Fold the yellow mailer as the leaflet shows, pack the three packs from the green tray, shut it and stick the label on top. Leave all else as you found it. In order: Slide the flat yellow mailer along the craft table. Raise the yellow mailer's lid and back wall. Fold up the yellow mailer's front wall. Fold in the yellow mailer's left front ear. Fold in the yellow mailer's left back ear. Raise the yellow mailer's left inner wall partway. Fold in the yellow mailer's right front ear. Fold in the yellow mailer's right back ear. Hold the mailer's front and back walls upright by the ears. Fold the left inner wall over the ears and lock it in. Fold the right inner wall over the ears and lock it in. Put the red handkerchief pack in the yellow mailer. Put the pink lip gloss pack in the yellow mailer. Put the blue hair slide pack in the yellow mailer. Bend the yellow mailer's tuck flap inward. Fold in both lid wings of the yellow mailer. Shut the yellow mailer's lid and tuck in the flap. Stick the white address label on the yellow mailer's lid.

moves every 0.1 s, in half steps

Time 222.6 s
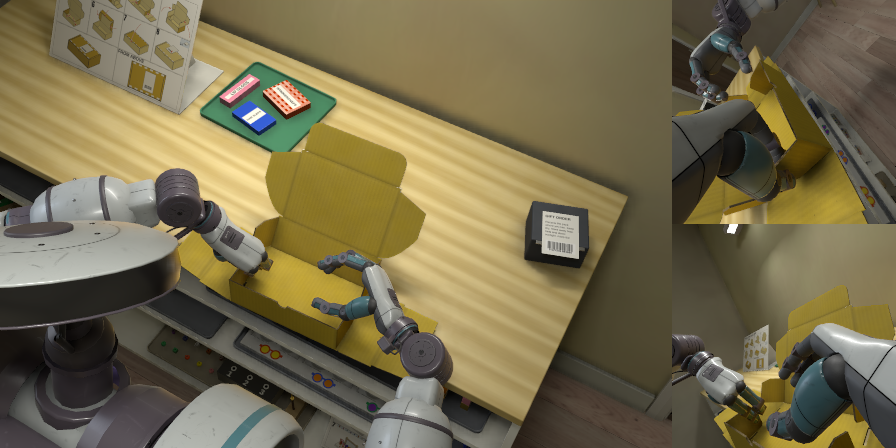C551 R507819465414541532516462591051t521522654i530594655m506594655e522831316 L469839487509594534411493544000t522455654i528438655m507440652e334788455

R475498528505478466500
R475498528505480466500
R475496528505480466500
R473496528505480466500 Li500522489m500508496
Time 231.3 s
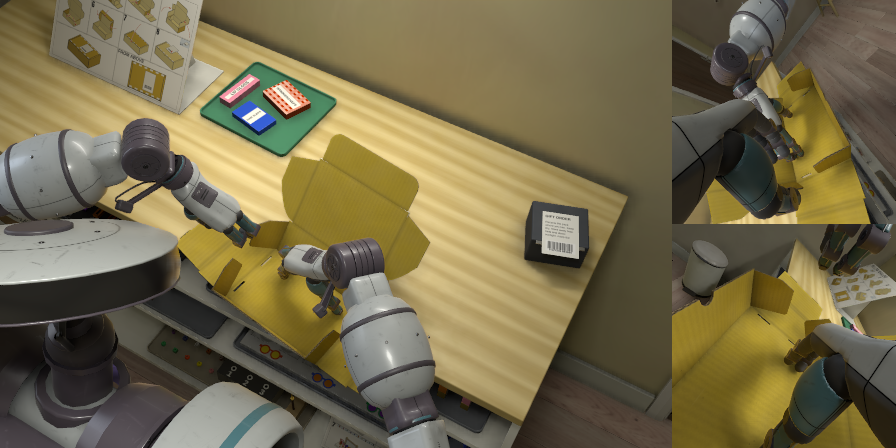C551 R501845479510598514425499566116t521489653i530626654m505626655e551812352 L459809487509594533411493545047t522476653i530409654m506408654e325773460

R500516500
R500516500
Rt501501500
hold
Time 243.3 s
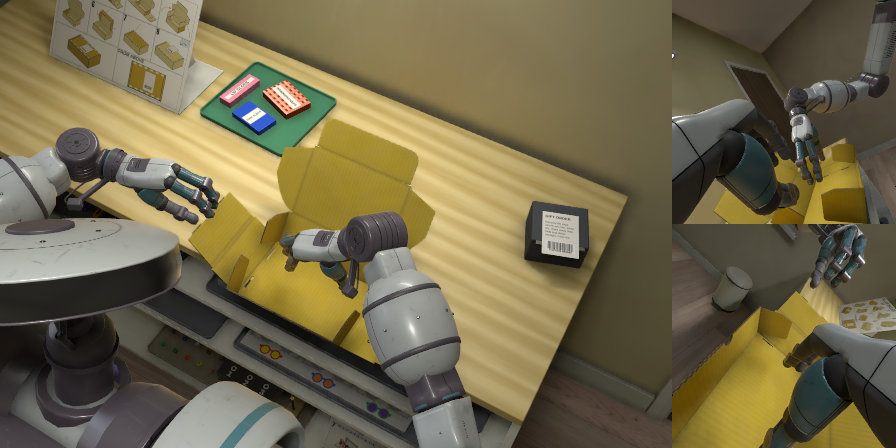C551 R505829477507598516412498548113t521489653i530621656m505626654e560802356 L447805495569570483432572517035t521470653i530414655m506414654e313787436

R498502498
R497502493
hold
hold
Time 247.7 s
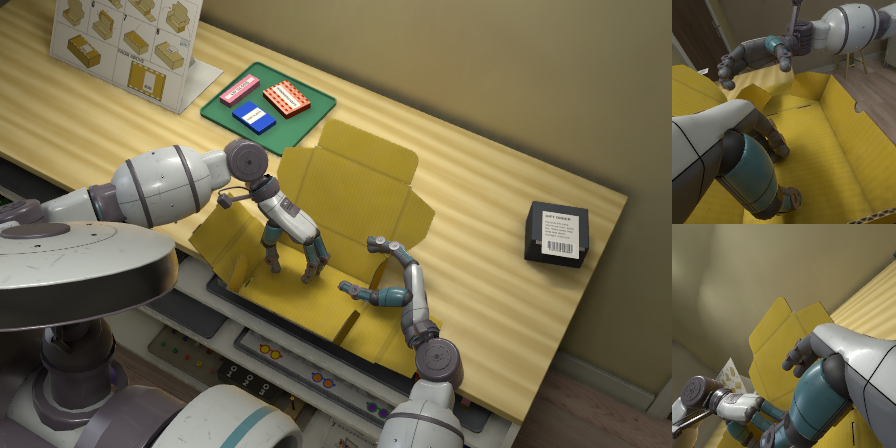C551 R526819475414508550550493586090t521503654i530613655m506613654e525830318 L491844489495596472406505533048t523476653i530408655m506408654e370790469

hold
hold
Lm499499502
R503498507 Lm499498501
R505496509 Lt499495500i500503500m499500501
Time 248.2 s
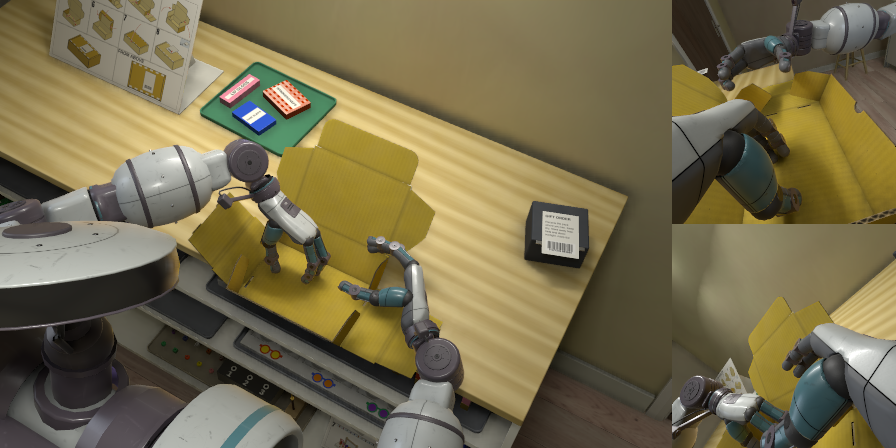C551 R526819475414509550550493586090t521503654i530613655m506613654e525830318 L491844489495596472406505533048t522477653i530408655m506408654e370790470

R505494509 Lt499492499i500505499m500501500
Lt500490499i500506499m500502500
R501500504
Lt499492499i500501500
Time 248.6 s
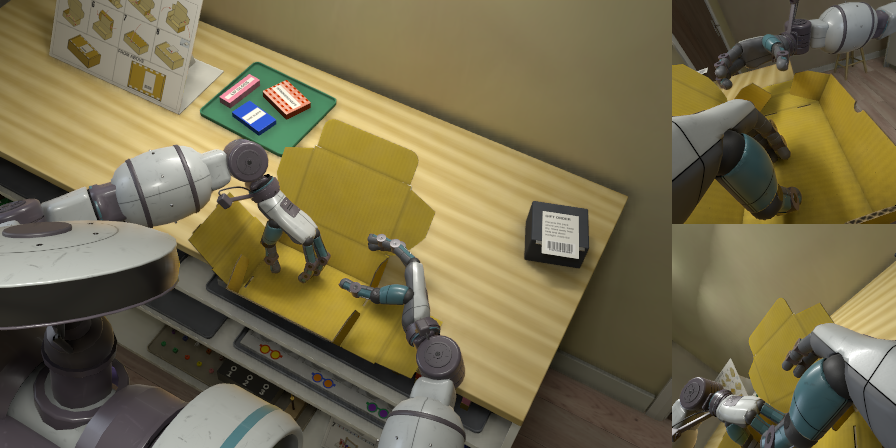C551 R526818476414509550550493586090t521503654i530613655m506613654e526830319 L491844489495596472406505533044t523476653i530414654m507407653e370790470

Lt499493499i500499500
R500510502498500502500 Lt499495500i500497501m499502501
R492528499493500503500 Lt499496500
R485536490491500505500
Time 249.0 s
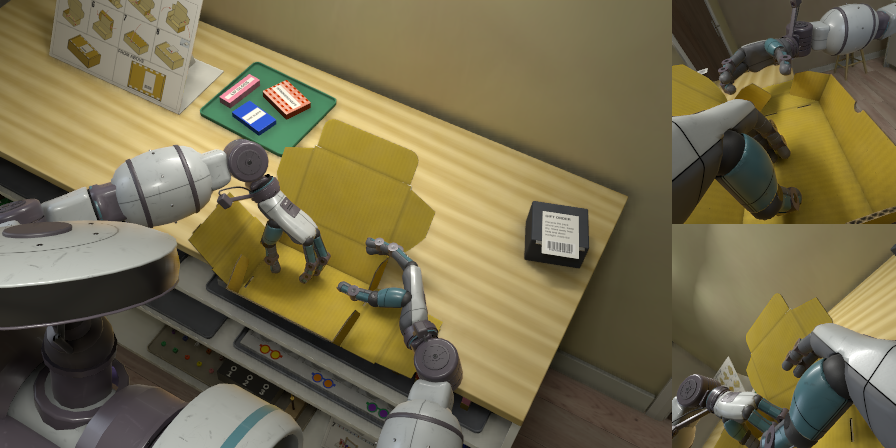C551 R525822475414509550550496587090t521503654i530613655m506613654e525830318 L491844489495596472406505533046t523476653i530412655m506408653e370790470

R483526479493500505500 Lt499496500i500499500
R484512473493500503500 Lt499497500i500498500
R483506469493500503500 Lm500500501
R481508469493500503500 Lt499498500
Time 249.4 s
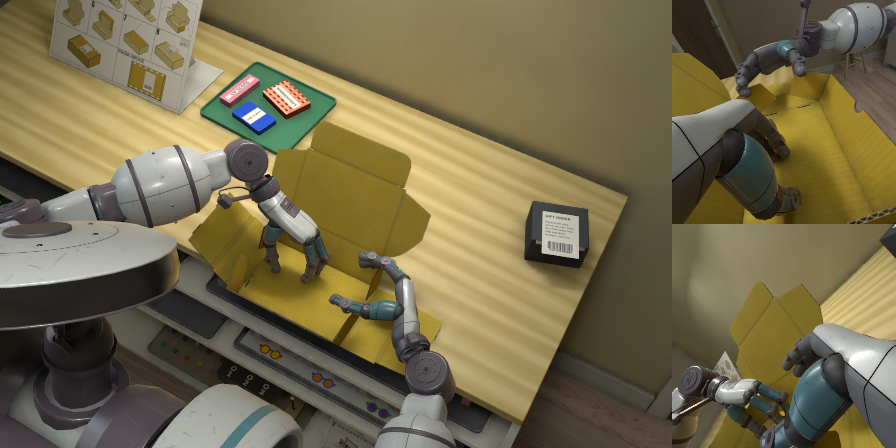C551 R521824469414509550550501586090t521503654i530613655m506614654e524830311 L491844489495596472406505533047t523476653i530410655m506408654e370790470

R479512468491500505500 Lt499497500
R480514470493500505500 Li500501500m499501501
R482520471 Lt499496500
R487520480
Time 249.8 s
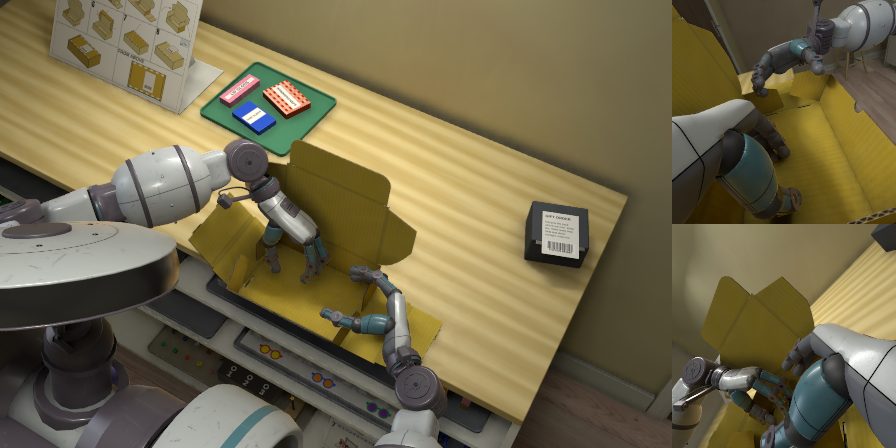C551 R517826462414509550551504586091t521503654i530613655m508615654e523829304 L491844489495596472406505533046t523476653i530411655m506408654e370790470

R493514491m497499501
R498510500
Lt499497500i500499500
Rm496495500
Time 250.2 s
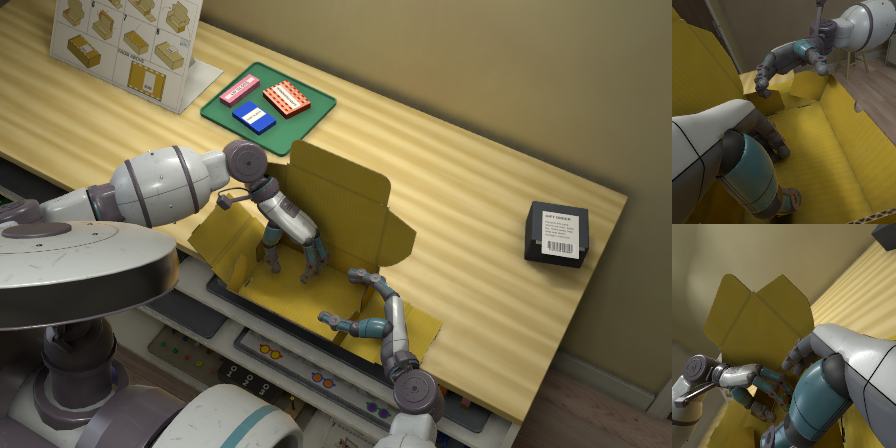C551 R516826462414509550550503586092t521503654i530613655m508616655e522829302 L491844489496596472405505532046t522476653i530411655m506408654e369790469

hold
R502510502498500502500t500502500i500497500m498497500
R501514504502500500500t500506500i500493500m498494500
R503514505504500501500t500509500i500490500m498491500
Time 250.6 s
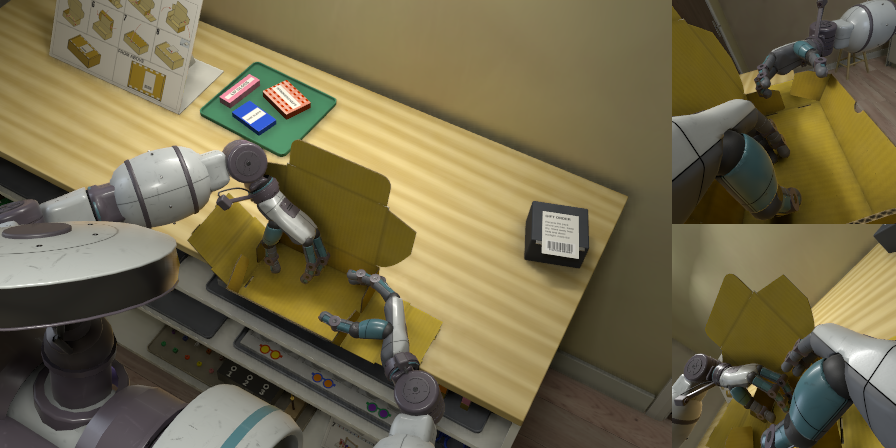C551 R516827462414509550550501587087t521505654i530610655m508615654e520830303 L491844489496596473405505532047t522476653i530410655m506408654e369790469

R503512507t500510500i500490500m498488500 Lt499496500i500501500
R503512507498500502500t500510500i500490500m498488500
R501512506498500502500t500509500i500490500m498488500
R501512506t500509500i500489500m498488500
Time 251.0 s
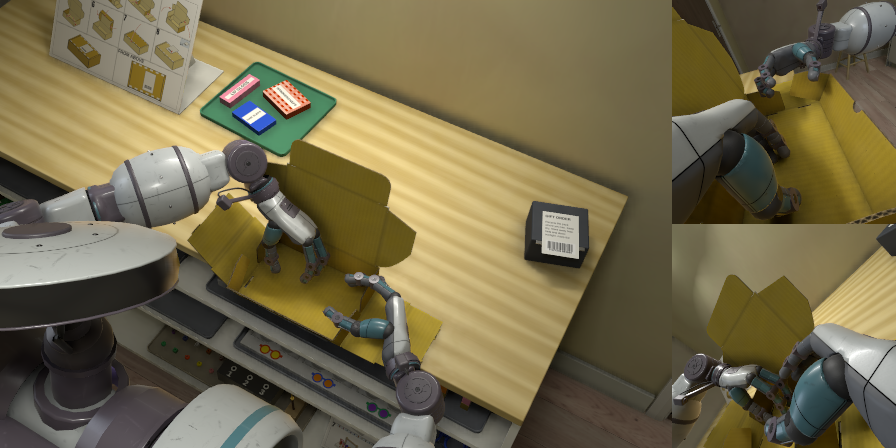C551 R517827462414509550550498587064t522517654i530596655m508605655e519830304 L491844489496596473405505532046t522476653i530411655m506408654e369790469

R501512506497500504500t500509500i500489500m498488500 Lt499497500i500499500
R501510506500500502500t499509500i500489500m498488500
R501510506t499509500i500495500m498487500 Lt499498500m500500501
R501512506500500502500t499510500i500495500m498487500
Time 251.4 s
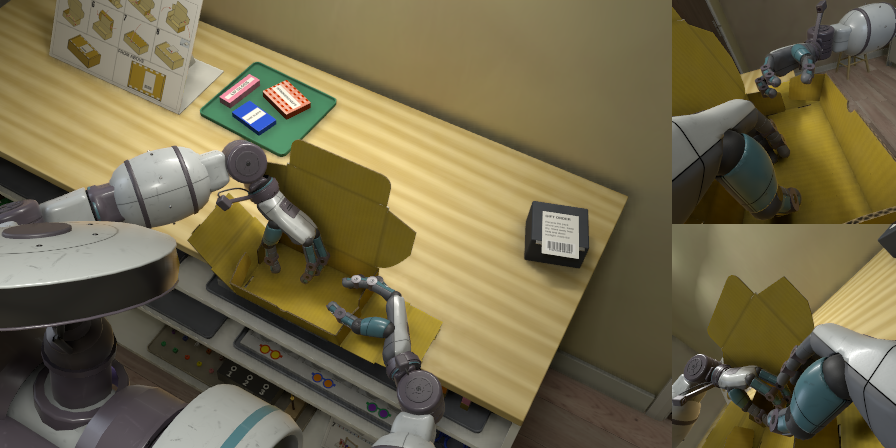C551 R517828463414509550550496586043t522527654i530584655m507597655e518831305 L491844489496596473405505532047t522476653i530410655m506408654e369790469

R501512506500500502500t499509500i500496500m498486499 Lt500497500
R499512506500500500500t499504500m498485499 Lt500496500i500501500m500501501
R499512508502500500500t499501499m499496498
R499512508502500500500t501513496i500491497m499493497
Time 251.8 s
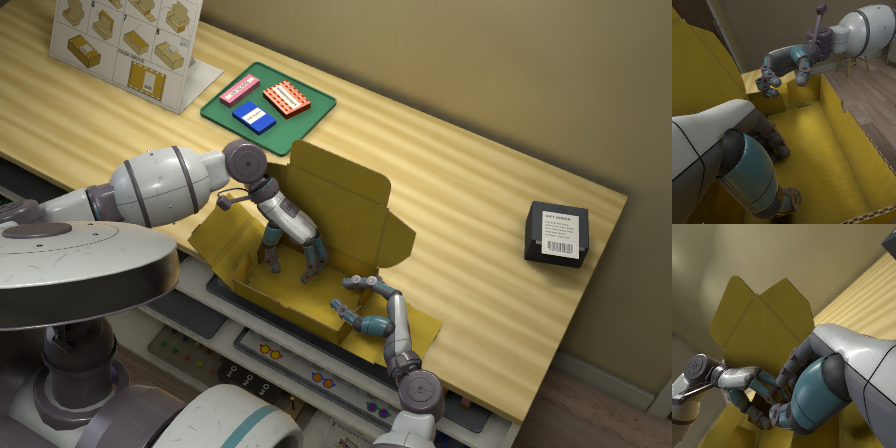C551 R518828464414509551550492586030t522534654i530580655m507590656e517832307 L491844489496596473405505532047t522476653i530410655m507408654e369790469

R499512506502500500500t502525492i500484495m499490496 Lm499501500
R501512506502500500500t502530489i500481493m499487496
R501512508502500502500 Lt499497500i500499500
R499512508502500500500t501511496i500494497m499492498 Lm500501501
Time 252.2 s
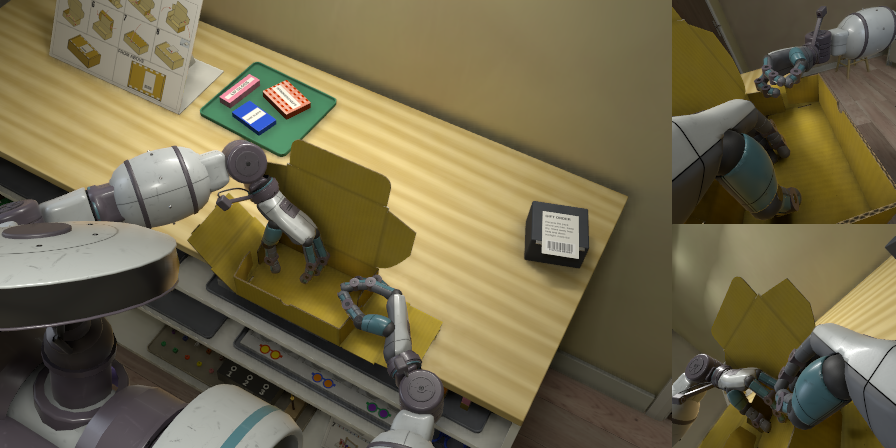C551 R518829465415509551550488586000t523554648i530568651m507582652e515833308 L491844489496596473405505532047t522476653i530410655m506408654e369790469

R499512506t501506499i499496499m499495500
R499514506502500500500t500501500i499499500m499497500
R501514508502500500500t499496502i500502501m499497501
R501514508504498501500t499493502i500503501m499498500
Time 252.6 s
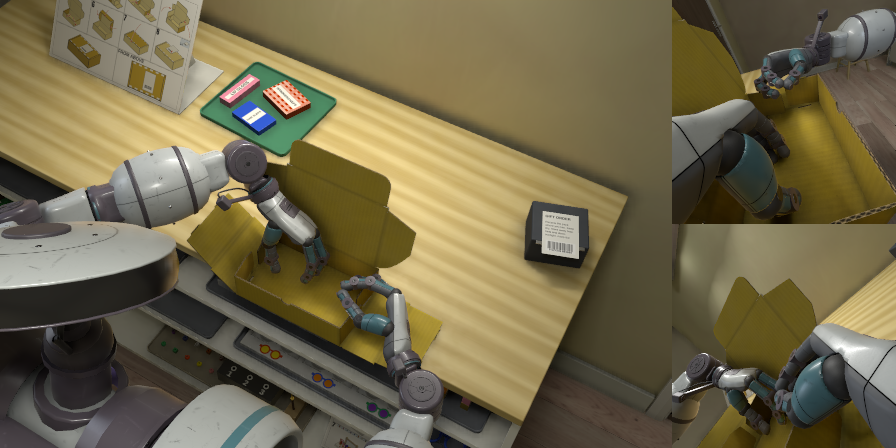C551 R518829466415509551550485585003t524553649i530570652m507582654e513833310 L491844489496596473405505532047t522476653i530410655m506408654e369790469

R501514508504498499500t498491502i500504501m499499500
R501516508504500499500t498491502i500505501m499499500
Rt497491502i500504501m499500500
Rt496491502i500503501
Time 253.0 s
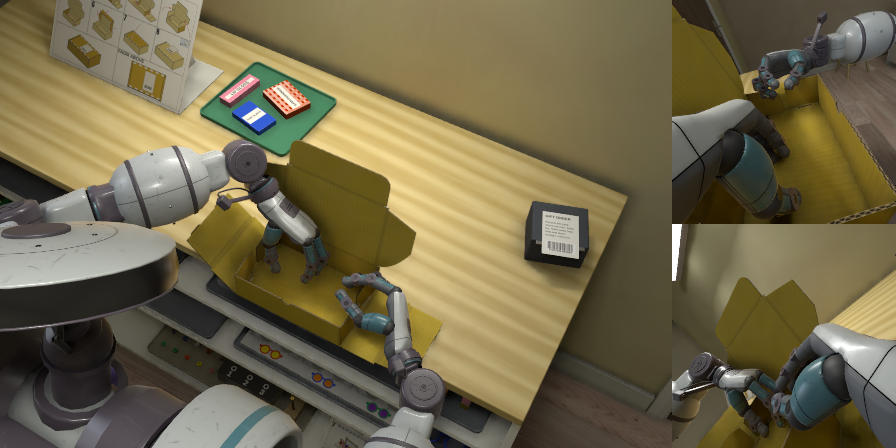C551 R518829466415510552549481585011t526547651i529576654m507582654e511834312 L491844489496596473405505532047t522476653i530410655m506408654e369790469

Rt496491502i500502501m499500500
R497516504
Rt495492502i500502500
hold
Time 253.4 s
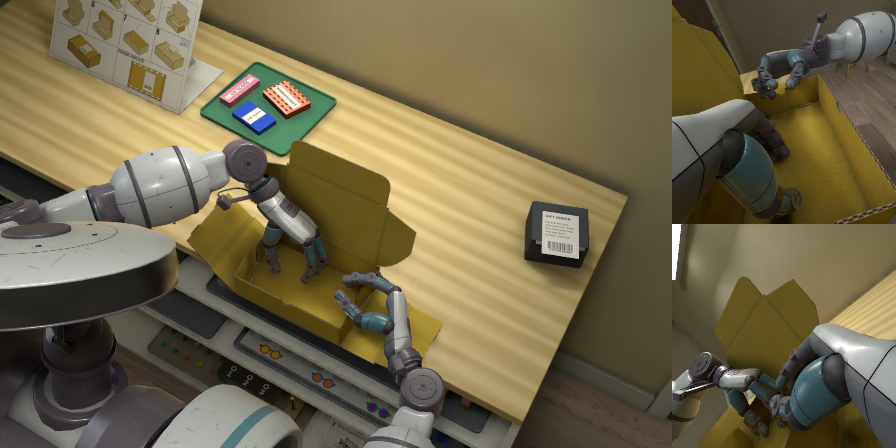C551 R518829467415510551549481585015t526545652i529578654m507583654e512834312 L491844489496596473405505532047t522476653i530410655m506408654e369790469

hold
Rt495493501m499500500
L498526498501500496500t499498500m499500500
L497522495509500491500t499499500i500498500m499499500
Rt495495501i500499500m499499500 L495518493520502487500t499501500i500497500m499498500
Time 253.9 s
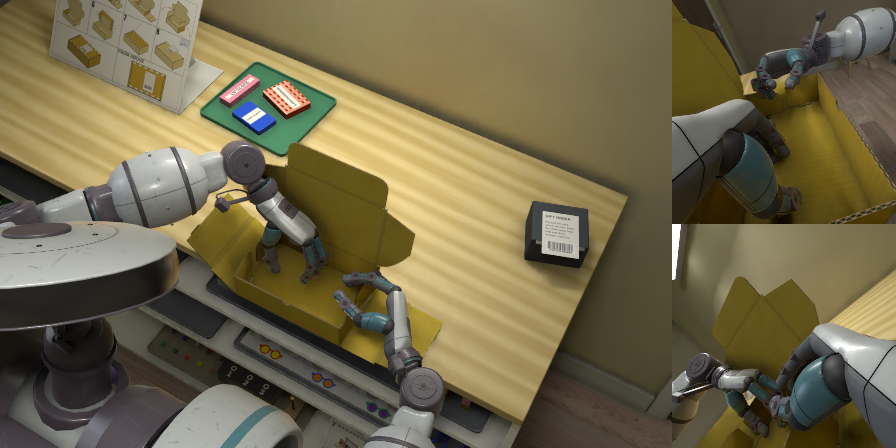C551 R518829467415510551549481585017t526544652i529579654m507583654e512834312 L491844489498597476405506532046t523476653i530409655m506408654e367791469

Rt495496501i500498500 L495512491527502482500t498503500i500497500
Rm499499500 L495496491528500480500e442500481
L495470491525500482500t497504501
Rt495494500i500501500 L495436491517500484500
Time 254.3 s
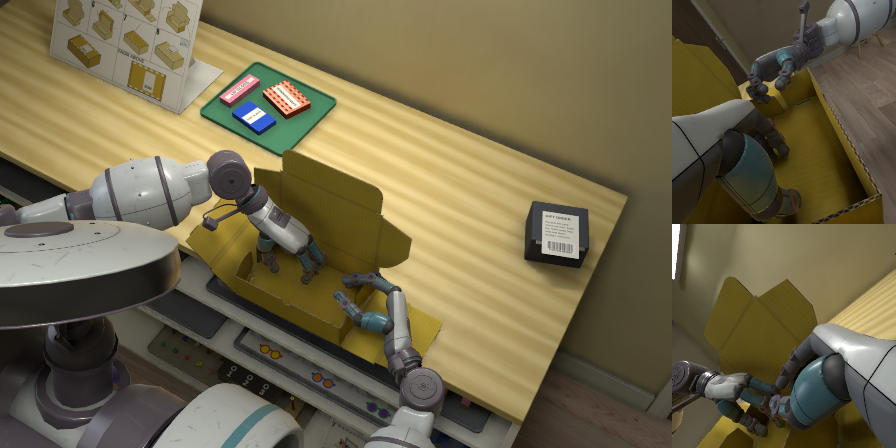C551 R518829467415510551549481585014t527545652i529577654m507581654e512834312 L491841488509600496407510534052t521478653i530406655m505406654e357790466

Rm499501500 L495408491508500491500t500500501
Rt495494501 L491398492t501499500
Rm499502501 L485394495500500498500
Rt495495501 L460416508501500492500
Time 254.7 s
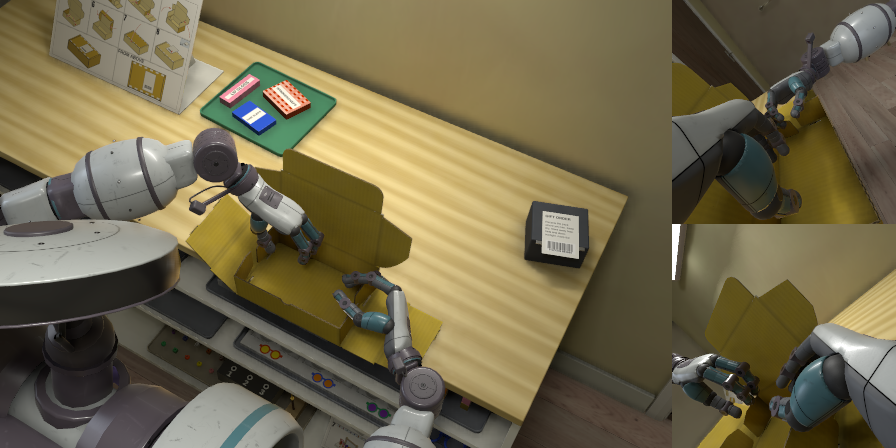C551 R518829467415510551549481585016t526543652i529578654m507581654e512834312 L489821487513599500407512535052t521479654i530406655m505406654e352784469

L429444527503500482500
L403476539502498476500
Rt495495501 L393490548502498474500e385468449
Ri500501500 L393498548504498474500e389466446
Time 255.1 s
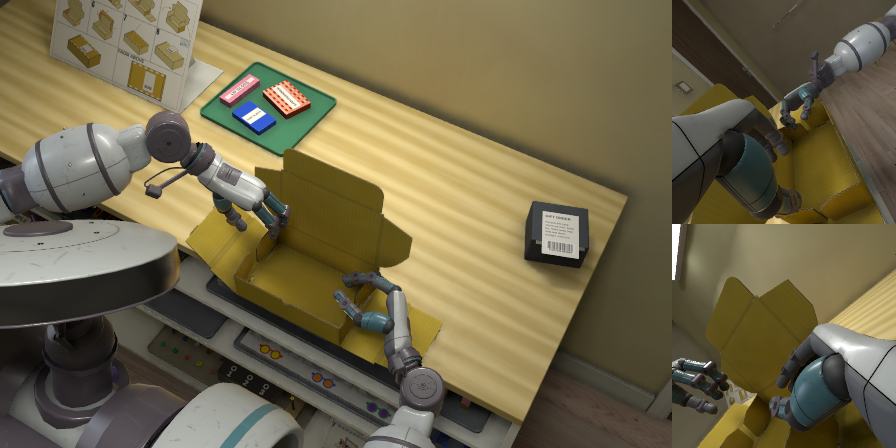C551 R518829467415510551549481585016t526543652i529578654m507582654e512834312 L472812493528596502409525534052t522478653i530406655m505406654e332777463

Rt495494501 L395500550506498473500e398468441
L398510544506498473500e411474439
L402516541511498471500e421474439
L409528536513498472500e433488437
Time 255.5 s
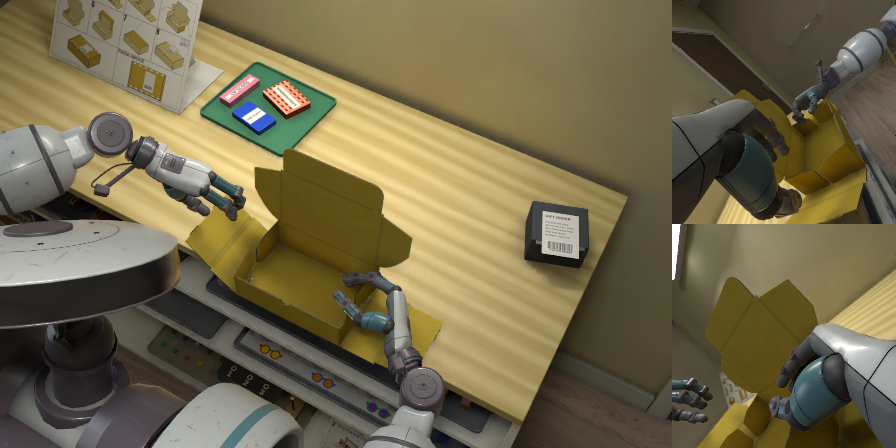C551 R518829467415510551549481585017t526543652i530579654m507582654e512834312 L452812503546589508416541535052t522479653i530406655m505406654e313771451

L413532535515498470500
L418538533517498470500
L418542533515498468500
L418550531511498467500e502574427
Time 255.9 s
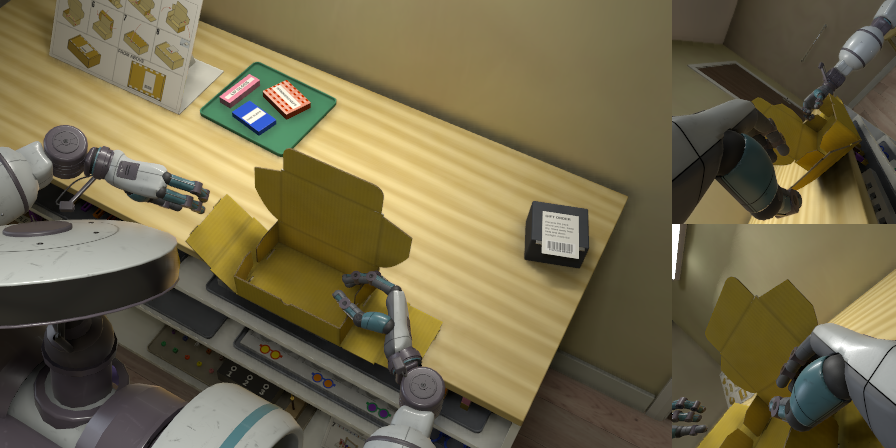C551 R518829467415510551549481585017t526543652i530579654m507582654e512834312 L438816509561577516424552539052t522479653i530406655m505406654e305777437

L433564528500498465500e524584439
L454576523491498468500e543586458
L480584513489498478500e549572475
L497580506e538550488
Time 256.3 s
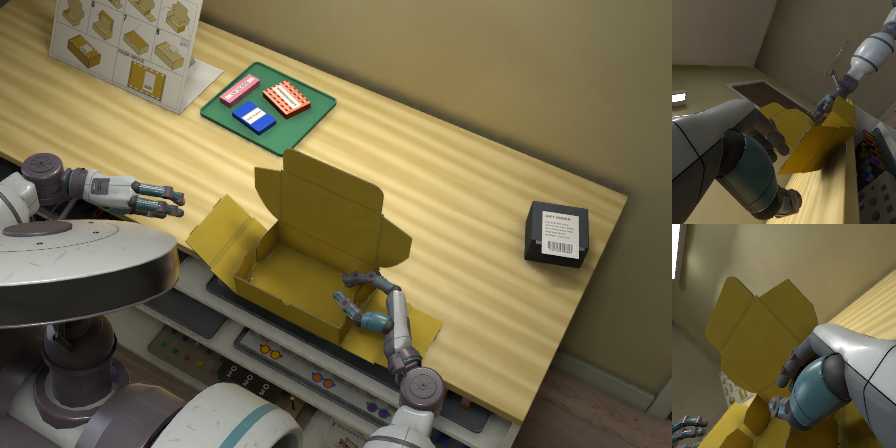C551 R518829467415510551549481585017t527543652i530579654m507582654e512834312 L426830514578560516439570536052t522479653i530406655m505406654e311793427

L506554501e523526496
Le508510499
L502504500500500500500
hold
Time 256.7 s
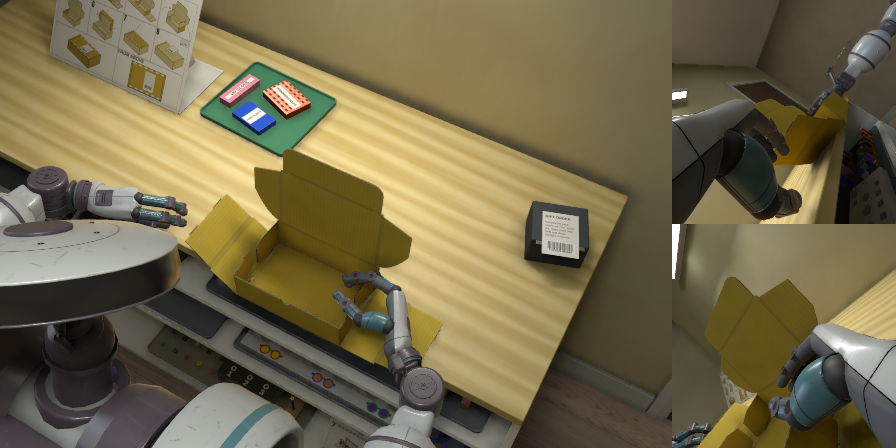C551 R518829467415510551549481585017t527543652i530579654m507582654e512834312 L427836514579560516439571536052t522479653i530406655m505406654e315797426

hold
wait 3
L500502500
hold
hold
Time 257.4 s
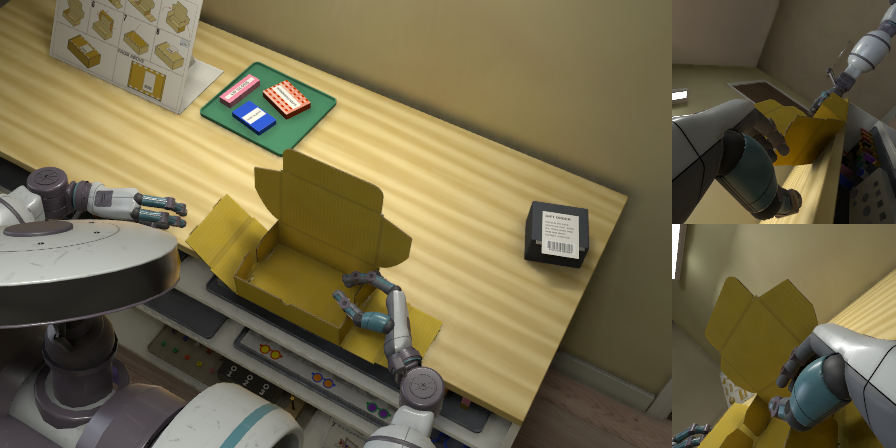C551 R518829467415510551549481585017t527543652i530579654m507582654e512834312 L427836514579560516439571536052t522479653i530406655m505406654e314797426

hold
L524508490
L544508479e509510495
L555492472e503504496
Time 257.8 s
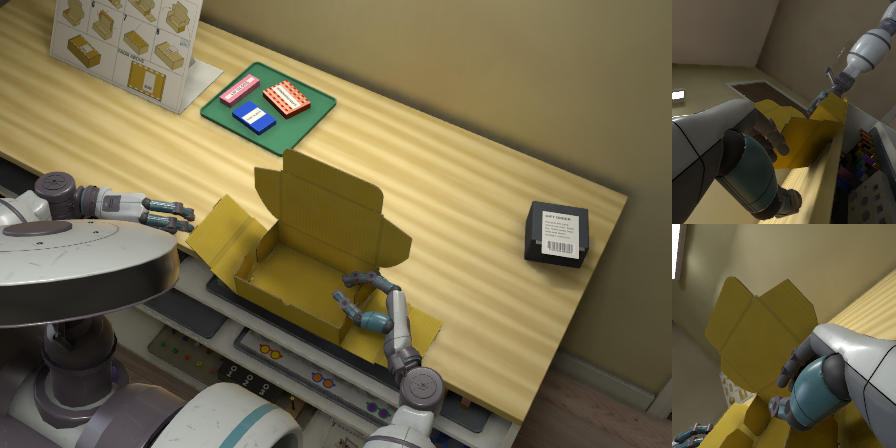C551 R518829467415510551549481585017t527543652i530579654m507582654e512834312 L432837511579560516439571536052t522479653i530406655m505406654e316798425

L551468476500502500500
L547458475500508500500
L546456479500512500500
L550460480500514500500
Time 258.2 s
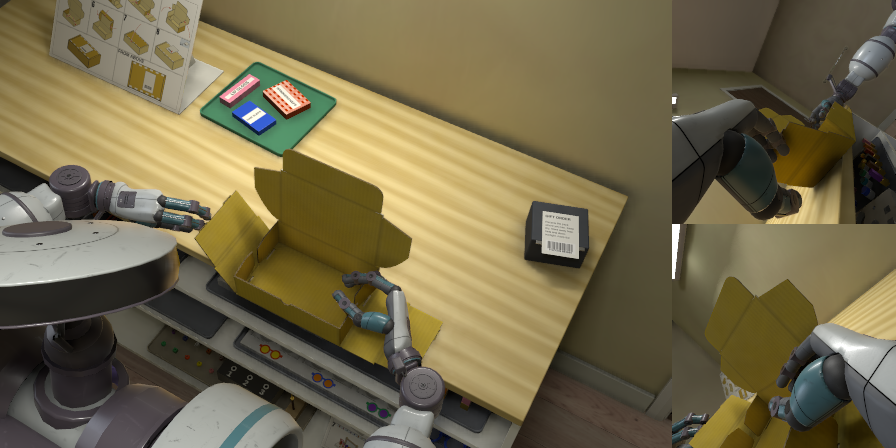C551 R518829467415510551549481585017t527543652i530579654m507582654e512834312 L440829506579560512441571539052t522479653i530406655m505406654e316797427

L554468478498516500500e519494535
L556472477498520500500
L558478477500520500500
L562486478500522500500
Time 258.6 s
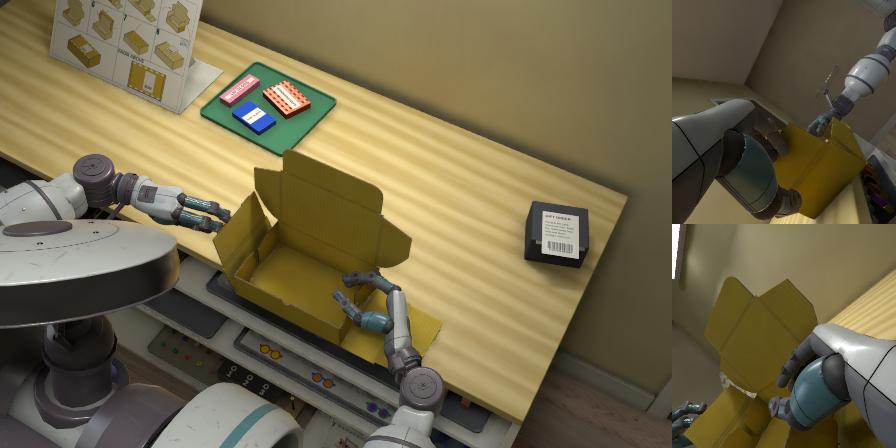C551 R518829467415510551549481585017t527543652i530579654m507582654e512834312 L453823500580560501447571547052t522479653i530406655m505406654e321797434

L564492478500526502500i499499500
L564498480501528504500e558506554
L564502480503528509500e556500554
L563508474504518513500i500499500e542498539
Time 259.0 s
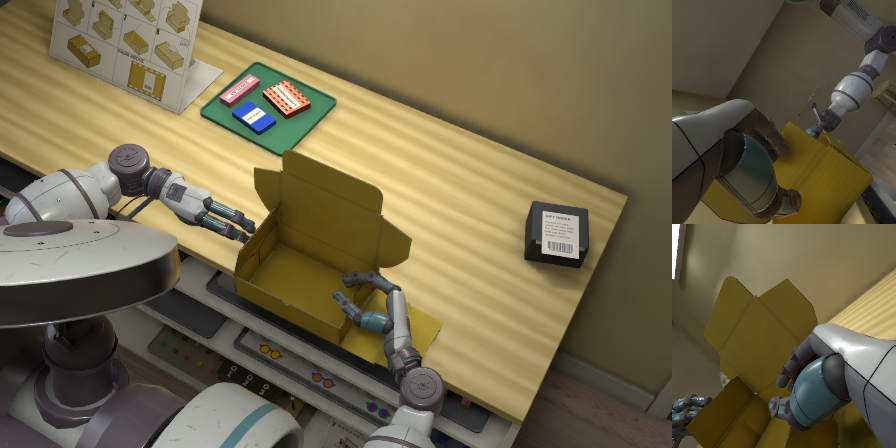C551 R518829467415510551549481585017t527543652i530579654m507582654e512834312 L464822495578562488454569556052t522479653i529406654m505406654e332798444

L560514469503504517500e521496522
L548522467503488521500
L533528473500480524500i501497501
L518526479498472522500
